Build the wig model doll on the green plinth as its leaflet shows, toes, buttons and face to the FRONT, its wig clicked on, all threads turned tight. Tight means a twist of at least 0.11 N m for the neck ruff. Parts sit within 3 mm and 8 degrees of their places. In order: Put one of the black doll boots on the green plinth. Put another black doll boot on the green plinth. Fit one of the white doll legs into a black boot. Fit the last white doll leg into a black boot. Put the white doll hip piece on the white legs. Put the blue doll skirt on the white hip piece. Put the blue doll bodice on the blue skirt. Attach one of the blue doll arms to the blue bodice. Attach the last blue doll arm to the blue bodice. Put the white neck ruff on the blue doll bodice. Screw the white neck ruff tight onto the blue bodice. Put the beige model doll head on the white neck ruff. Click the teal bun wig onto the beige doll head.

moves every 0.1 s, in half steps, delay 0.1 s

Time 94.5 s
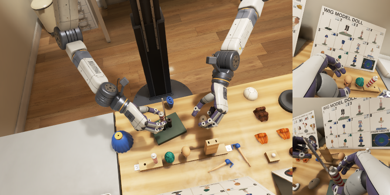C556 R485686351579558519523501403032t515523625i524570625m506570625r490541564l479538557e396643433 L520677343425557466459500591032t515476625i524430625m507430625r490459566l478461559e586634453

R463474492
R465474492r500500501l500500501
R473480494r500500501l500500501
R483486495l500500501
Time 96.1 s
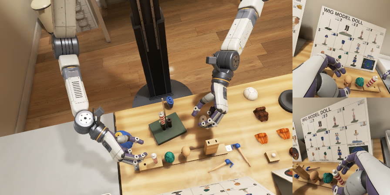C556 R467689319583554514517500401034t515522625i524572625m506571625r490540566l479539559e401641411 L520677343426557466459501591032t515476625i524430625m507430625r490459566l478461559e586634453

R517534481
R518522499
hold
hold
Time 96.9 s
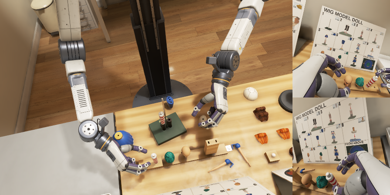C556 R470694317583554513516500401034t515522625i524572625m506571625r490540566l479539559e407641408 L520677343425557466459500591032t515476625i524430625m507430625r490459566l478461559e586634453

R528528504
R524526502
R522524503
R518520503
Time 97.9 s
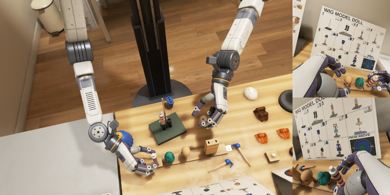C556 R476701318583554513516500401033t515523625i524571625m506571625r490540566l479539559e414642407 L520677343425557466459500591032t515476625i524430625m507430625r490459566l478461559e586634453

Rt500506500i500494500m500495500
Rt500505500i500494500m500495500
Rt500504500i500494500m500495500
Rt500504500i500494500m500495500
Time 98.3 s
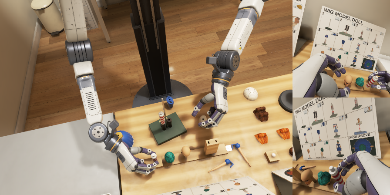C556 R476701318583554513516500401018t515530625i524564626m506564625r490540566l479539559e414642407 L520677343425557466459500591032t515476625i524430625m507430625r490459566l478461559e586634453

Rt500505500i500494500m500495500
Rt500500499i499499500m500495500
Rt500504499i499497499m500499499
Rt501509497i499496498m500498498r500500499l500501499
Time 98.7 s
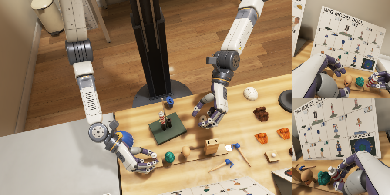C556 R476701318583554513516500401014t515530625i524560626m507559626r490540566l479539559e414642407 L520677343425557466459500591032t515476625i524430625m507430625r490459566l478461559e586634453

Rt501514496i499494498m500497498r500500497l501500497
Rt501514496i499494498m499495498l501501497
R500492500t501512497i499493498r500500497
R500476500r500500497l500500498
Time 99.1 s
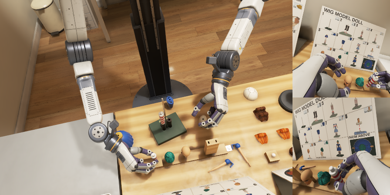C556 R476701318583554513516500401012t515533624i524560626m506560625r490540563l479539556e414642407 L520677343425557466459500591032t515476625i524430625m507430625r490459566l478461559e586634453

R500464500m500495498r500500497l500500498
R500462500
R500472502r500500497l500501498
R500484500
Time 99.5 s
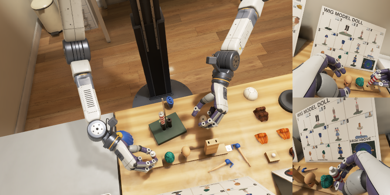C556 R476695318583554513516500401012t515533624i524560626m506560625r490540560l479540554e410642409 L520677343425557466459500591032t515476625i524430625m507430625r490459566l478461559e586634453

hold
Rr500501498l500501498
hold
R502496502
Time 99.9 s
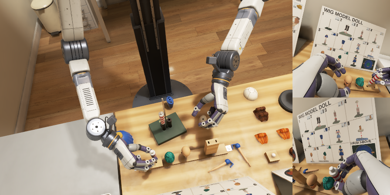C556 R476693318583554513516500401012t515533624i524560626m506560625r490541557l478541551e409642409 L520677343425557466459500591032t515476625i524430625m507430625r490459566l478461559e586634453

R506480511500498500500t501510497i499494498m500496499r499501499l500501499
R512460524500494500500m500497499
R520436542502490502500t501509497r499501499
R524420552502488502500i498495498r500501500
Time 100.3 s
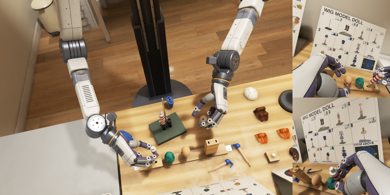C556 R478687322583554516519500402012t515532624i525560626m506560625r490542556l478542551e405642412 L520677343425557466459500591032t515476625i524430625m507430625r490459566l478461559e586634453

R529410559502488502500t502509498
R531408562502488500500t502508498i499495499l500499501
R531406562502486500500
R531408560502486502500
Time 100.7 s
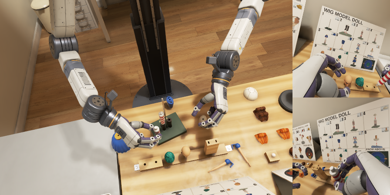C556 R484670334580555523526502404013t515532624i524560626m506560625r490543556l478541551e395640416 L520677343425557466459500591032t515476625i524430625m507430625r490459566l478461559e586634453

R531406560502486502500
R531410562502486502500t501508498l501500500
R535422571502486500500
R539448575502486500500r500500501
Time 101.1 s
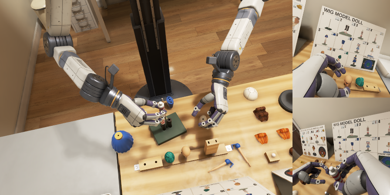C556 R490652346577557530535503406012t515532624i524560626m506560625r490543556l478541551e391638417 L520677343425557466459500591032t515476625i524430625m507430625r490459566l478461559e586634453

R531496560500490500500
R520542538500492500500
R508572515
R501582504
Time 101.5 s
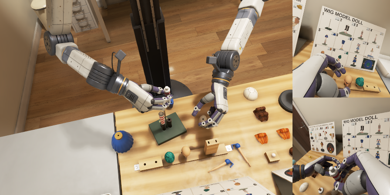C556 R494657355575557534540503408013t515532624i524560626m506560625r490543557l478541551e392640421 L520677344425557466459501591032t515476625i524430625m507430625r490459566l478461559e586634453

R498582500
R500580500
R500576500
R496572499
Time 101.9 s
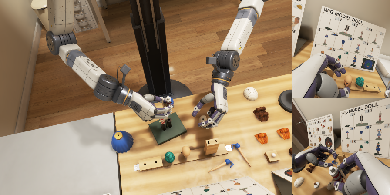C556 R494672355575556535540503408013t515532624i524560626m506560625r490543557l478541551e394641423 L520677343426557466459501591032t515476625i524430625m507430625r490459566l478461559e586634453

R490558496
R489540494
R491522494
hold
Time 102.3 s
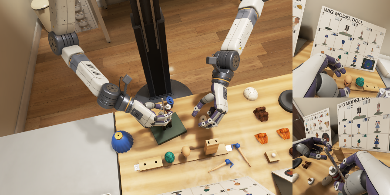C556 R492681354575556535540503408013t515532624i524560626m506560625r490543557l478541551e395641423 L520677343425557466459500591032t515476625i524430625m507430625r490459566l478461559e586634453

hold
hold
hold
R500504502500502502500
R500508502
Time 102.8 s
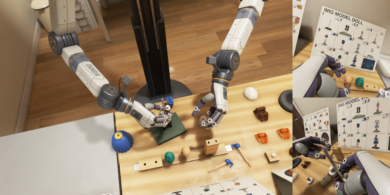C556 R492681354575557534539503408013t515532624i524560626m506560625r490543557l478541551e395641423 L520677343425557466459500591032t515476625i524430625m507430625r490459566l478461559e586634453

R502512502
R500512500498500500500
R500512498
R500512498
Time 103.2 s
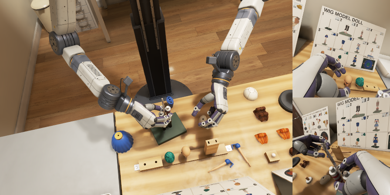C556 R492684354575557533539502408013t515532624i524560626m506560625r490543557l478541551e396642424 L520677343425557466459500591032t515476625i524430625m507430625r490459566l478461559e586634453

R500514500
R500514500
R500514500
R500510500
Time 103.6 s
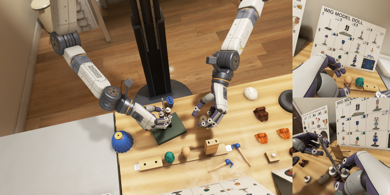C556 R492686354575557533539502408013t515532624i524560626m506560625r490543557l478541551e397642424 L520677343425557466459500591032t515476625i524430625m507430625r490459566l478461559e586634453

hold
hold
Rt501506498i499496498m500498499
Rt500502500i500499500m500499500
Rt500499500i500501500m500501500
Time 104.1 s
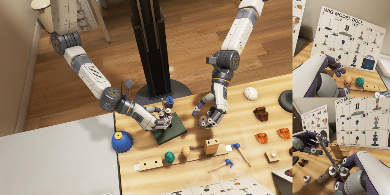C556 R492687354575557533539502408013t515532624i524560626m506560625r490543557l478541551e397642424 L520677343425557466459501591032t515476625i524430625m507430625r490459566l478461559e586634453

Rt500497500i500503500m500503500
Rt500495500i500505500m500505500
Rt500491500i500510500m500509500r500500502l500499501
Rt500495500i500508500r500497504l500498505
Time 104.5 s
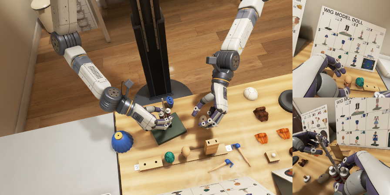C556 R492687354575557533539502408021t515528625i524564626m506564625r490543557l478541551e397642424 L520677343425557466459500591032t515476625i524430625m507430625r490459566l478461559e586634453

Ri499504500r500497504l500499504
Rr500499502
Rr500500502l501500502
R498500500i500499499r500500502
R487496494r500500502l500500502
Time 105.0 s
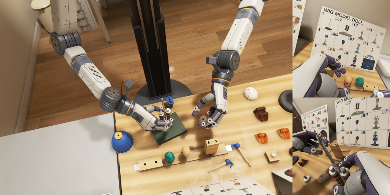C556 R492687354575557533539502408031t515524625i523570626m506570625r490540563l479539557e397642424 L520677343425557466459500591032t515476625i524430625m507430625r490459566l478461559e586634453

R472492487r500500502l500500502
R460488481r500500502
R458488481r500500502
R464490484l501500501
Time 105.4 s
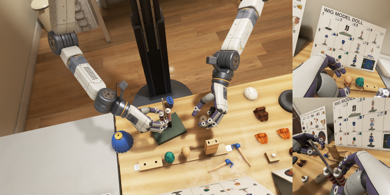C556 R486685351575557533539502408031t515524625i524569625m506570625r490540565l478539559e393641423 L520677343425557466459500591032t515476625i524430625m507430625r490459566l478461559e586634453

R474494488
R485496494
hold
hold
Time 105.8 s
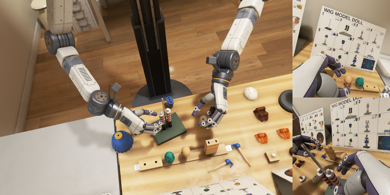C556 R482684350575557533539502408031t515524625i524569625m506570625r490540566l479539559e392640422 L520677343425557466459500591032t515476625i524430625m507430625r490459566l478461559e586634453

hold
Lt500501500i500498501m500501500
Lt499508501i498489502m499508496
Lt499521502i496478502m498519479
Lt500529499i494474499m499525460
Lt500526497i494477497m501516459
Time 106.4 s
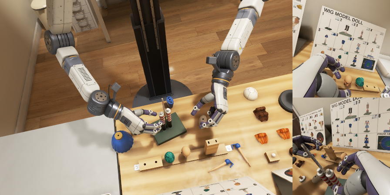C556 R482684350575557533539502408031t515524625i524569625m506570625r490540566l479539559e392640422 L520677343425557466459500591047t514491627i521412628m505446610r490459566l478461559e586634453

Li495486497m501504476
Lt500507498m501502491
Lm500500496
hold
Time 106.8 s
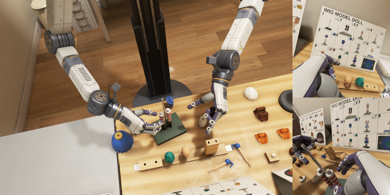C556 R482684350575557533539502408031t515524625i524569625m506570625r490540566l479539559e392640422 L520677343425557466459500591071t515511623i515395624m506457577r490459566l478461559e586634453

R495490495500504500500 L501506508502494498500t501484501i500511501
R484474487500512500500 L506516523505480497500i500512501m500500499
R469454477498524500500 L512528540507468495500t500486501i500513501
R458440471498532500500 L514532549507460495500t500487500i500512500
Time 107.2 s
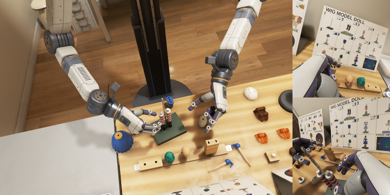C556 R481681348576557530534503406031t515524625i524569625m506570625r490540566l479539559e389639424 L521679346429559461452499588051t516497624i515407625m506456575r490459566l478461559e579638461

R455432466498536500500 L516534549505458493500t500493500i500512500
R453428464498538500500 L516536549505458493500t500494500i500510500
R455430462498538500500 L519538548507458493500t500496500i500505500e376518577
R457432465498538500500 L517538547507458493500e386506565
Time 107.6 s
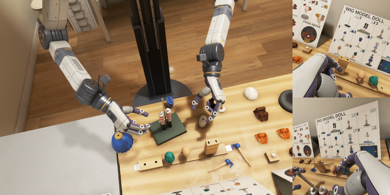C556 R472668341581558510511501401031t515524625i524569625m506570625r490540566l479539559e385637430 L525685354443563447431498572035t515488625i515421626m506456574r490459566l478461559e556644478

R464444470498532500500 L517536547507458493500t500501500i500502500e396500552
R473458477498524500500 L514536549507458493500t500497499i500506499m500500498r500500498l501500499e402494543
R484476485500514500500 L515540545507458493500t500501500i500501500m501500500r500501500l501500500e414494529
R493488493 L510548536507458493500t500499500i500498500m500500501e433496512
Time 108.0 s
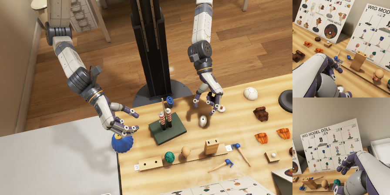C556 R466658335581558493492500400031t515524625i524569625m506570625r490540566l479539559e389640435 L529692363462568437414499551030t515485624i515425625m506456573r490460565l479461559e538643486

L505554519507468495500m500500501r500500501l500500501e463504490
L496550499505480497500e495510471
L496536489e511510469
L497518491e509506481
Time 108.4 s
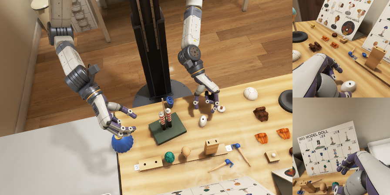C556 R465657334581558492490500400031t515524625i524569625m506570625r490540566l479539559e389640435 L530702366476571434406500534031t515485624i515422625m506456574r490460566l479461560e535645483

Le503502494
L500500500500500500500
hold
hold
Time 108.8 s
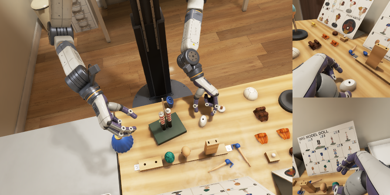C556 R465657334581558492491500400031t515524625i524569625m506570625r490540566l479539559e389640435 L530703365477572434406500533031t515485624i515422625m506456574r490460566l479461560e535645482

L495514491500498500500e511506484
L492526485e519510469
L491534478500498500500e527512458
L495532481500498500500e525510459
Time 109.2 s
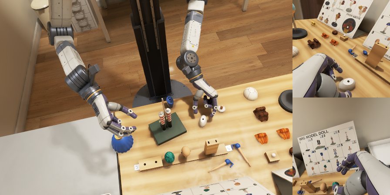C556 R465657334581558492491500400031t515524625i524569625m506570625r490540566l479539559e389640435 L529706363477571434405500532031t515485624i515422625m506456574r490460566l479461560e538646478

L495528483e516508466
L496522487
L497512491
hold
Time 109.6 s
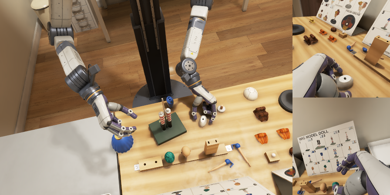C556 R465657334581558492491500400031t515524625i524569625m506570625r490540566l479539559e389640435 L528711360478571433405500532031t515485624i515422625m506456574r490460566l479461560e540648472

hold
L500500500
Lt500495500i500505500
hold
Lt500495500i500505500
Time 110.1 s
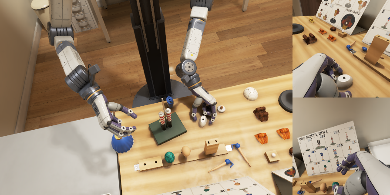C556 R465657334581558492491500400031t515524625i524569625m506570625r490540566l479539559e389640435 L528712360478571434405500532028t515483624i515424625m506456574r490460566l479461560e540648472

Lt500496500i500505500
Lt500496500i500505500
Lt500496500i500505500
Lt499496500i499505500
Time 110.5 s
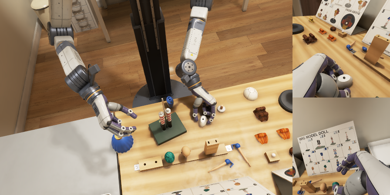C556 R465657334581558492491500400031t515524625i524569625m506570625r490540566l479539559e389640435 L528712360478571434405500532020t516478624i516430625m506456574r490460566l479461560e540648472

Lt499496500i499505500
Lt500495500i500503500
Lt500497499i501504499r500500499
Lt501493498i502509498m500500497r500500497l500500498
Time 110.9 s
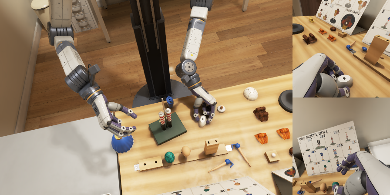C556 R465657334581558492491500400031t515524625i524569625m506570625r490540566l479539559e389640435 L528711360478571434405500532016t515475625i515433626m506456574r490460566l479461560e540648472

Lt501489497i502512496l501500497
L500498500i501511497m500500497r500500497
L500486500t501488497i501511497m500500497r500500497l501499497
L500474500m500500497r500500497e515498505
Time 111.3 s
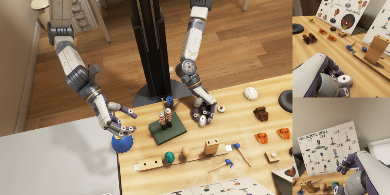C556 R465657334581558492491500400031t515524625i524569625m506570625r490540566l479539559e389640435 L528711360478571434405500532015t515475624i515434625m506456570r490460562l479461556e540648473

L500468500m500500497r500500497l500500498e524498502
L500470500m500500497r500500497l500500498e526498500
L500482500e514498500
Lm500500497r500499497l500499498e508500499
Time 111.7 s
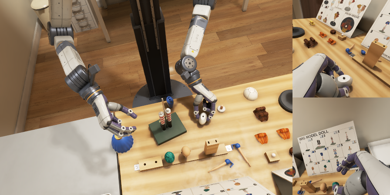C556 R465657334581558492491500400031t515524625i524569625m506570625r490540566l479539559e389640435 L528705360478571434405500532014t515474624i515434625m507456567r490460559l479460554e544647473

hold
Li501512497m500500497l500499498
Lm500499498r499499499
L494488499500504500500e515498496
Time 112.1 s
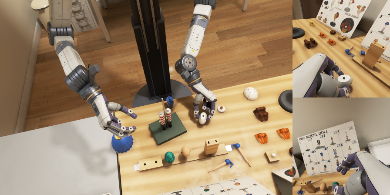C556 R465657334581558492491500400031t515524625i524569625m506570625r490540566l479539559e389640435 L528705360478571434405500532014t515474624i515434625m507456563r490459557l478459551e544647473

L485466495500512500500e539496494
L473438494500522500500t501490498i502511497r500498499l500499500e547494499
L463418492500530500500e539494506
L455404493498536500500e538492504
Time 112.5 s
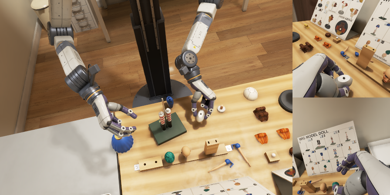C556 R465657334581558492491500400031t515524625i524569625m506570625r490540566l479539559e389640435 L523696359470572437410500543015t515475624i515434625m507455563r490457556l478458551e551646473

L451396490498538500500e546492491
L451396488498538500500e552492476
L451396488500538500500e555494462
L451394488498538500500e552492452
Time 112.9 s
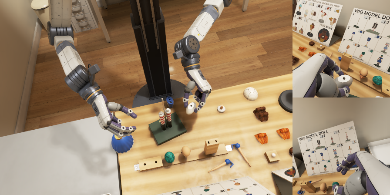C556 R465657334581558492491500400031t515524625i524569625m506570625r490540566l479539559e389640435 L513676358456571445423501564015t515475624i515434625m507455563r490457556l478458551e560645470

L449394488498538500500e550490441
L449392488498538500500
L449394488500540500500
L443408487500540500500
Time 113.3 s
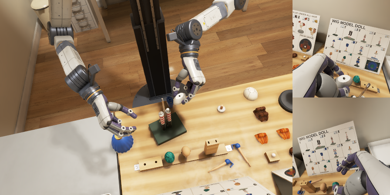C556 R465657334581558492491500400031t515524625i524569625m506570625r490540566l479539559e389640435 L503655356444571457441502581015t515475624i515434625m507455563r490457556l478458551e568643458

L434432483500538500500
L437468486500530500500e500496435
L455504491500518500500e498498465
L478522496500508500500
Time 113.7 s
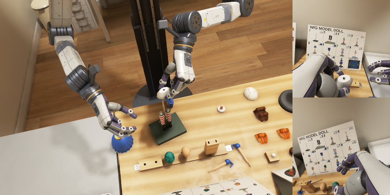C556 R465657334581558492491500400031t515524625i524569625m506570625r490540566l479539559e389640435 L492647354437571470459502591015t515475624i515434625m507455563r490457556l478458551e569642445

L494516499
hold
hold
hold
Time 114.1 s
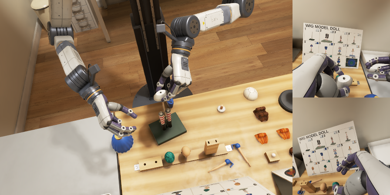C556 R465657334581558492491500400031t515524625i524569625m506570625r490540566l479539559e389640435 L491649354436571470460502591015t515475624i515434625m507455563r490457556l478458551e569642445

L500504500502500500500
L502508500
L502512500502500500500
L502514500
L500516500
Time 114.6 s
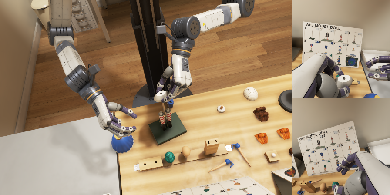C556 R465657334581558492491500400031t515524625i524569625m506570625r490540566l479539559e389640435 L491651354436571471460501592015t515475624i515434625m507455563r490457556l478458551e569642446

L500520500
L500530500
L500540500
L500546500
